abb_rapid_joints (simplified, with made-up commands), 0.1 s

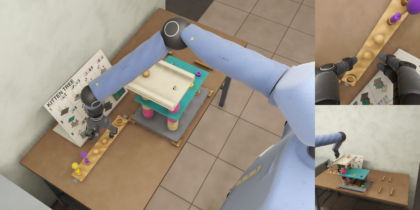R joints 89 3 -126 71 -55 10 122, 844 64 76, 0 1 -100, 77 63 0, 54, tips 0 -39 177, 15 37 178, -15 38 178. Torso joints 792. Base. Camera 112 474 1501, 37 -42 -83, -76 -65 -1
MoveAbsJ [89.2,3.3,-125.9,71.0,-55.0,9.9,121.8], v10, fine, tool0;
g_MoveTo 54.3;
Set_thumb [0.0,-39.3,177.0];
Set_index [15.2,37.4,178.3];
Set_middle [-15.2,37.6,178.4];
Set_torso [792.3];
Set_base [0.0,0.0,0.0];

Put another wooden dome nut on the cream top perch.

MoveAbsJ [89.0,3.3,-126.1,70.8,-54.6,9.7,121.5], v20, fine, tool0;
g_MoveTo 54.7;
Set_thumb [0.0,-38.8,177.0];
Set_index [15.2,37.5,178.2];
Set_middle [-15.2,37.6,178.5];
Set_torso [793.7];
